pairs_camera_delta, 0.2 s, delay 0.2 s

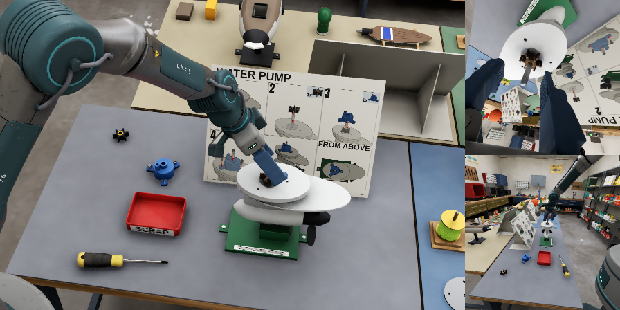R 72 2 1296, 44 47 76, -36 -68 63, 64. Base. Camera 1192, 3 -68 -73

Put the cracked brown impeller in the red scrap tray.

position x=+3 y=+20 z=+18 rotation rx=+0.1 ry=+0.4 rz=+0.0 | base forward=+0 left=+0 turn_left=+0.0
